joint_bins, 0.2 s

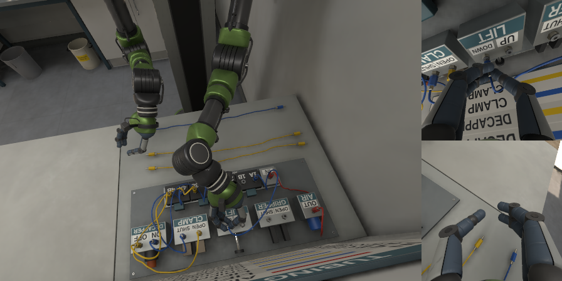R joints -14 -13 129 158 75 -48, 462 -279 126, 25 -73 -64, -77 -55 32, 21, tips 0 -20 145, 12 18 147, -12 19 147. L joints -27 37 61 125 79 107, 754 11 107, 51 0 -86, 34 92 20, 0, tips 0 6 145, 12 -4 145, -12 -10 147. Torso joints 630. Base. Camera 813 -20 707, -48 4 -87, 17 98 -5

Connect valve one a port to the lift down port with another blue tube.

128 129 127 128 128 128 43 128 128 128 128 128 128 128 128 128 128 129 119 126 124 134 0 128 126 127 128 129 128 128 129 127 128 128 128 128
